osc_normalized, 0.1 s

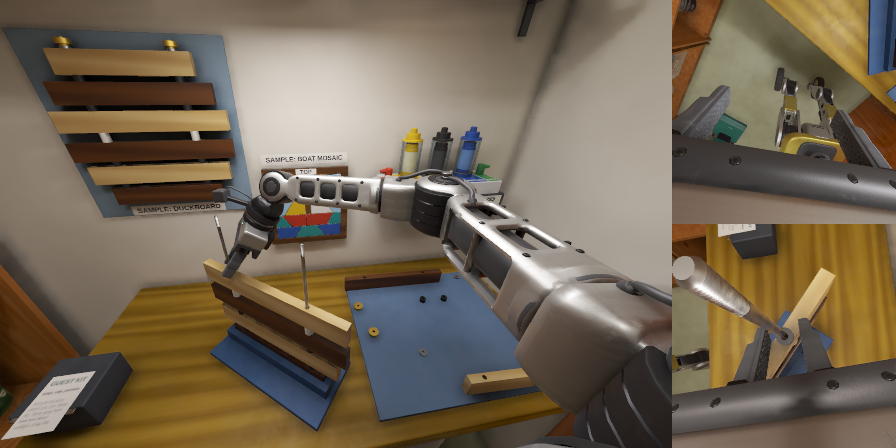R 575 -65 258, 18 57 -80, 96 -29 0, 32. L 330 219 446, 0 0 -100, 0 -100 0, 110. Base. Head -32 29. Camera 117 -48 578, 74 -47 -48, -53 -85 0

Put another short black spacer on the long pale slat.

[-0.013, -0.044, 0.013, 0.000, 0.000, 0.000, 0.42, 0.000, 0.000, 0.000, 0.000, 0.000, 0.000, -1.00, 0.000, 0.000, 0.000, 0.000, 0.000]
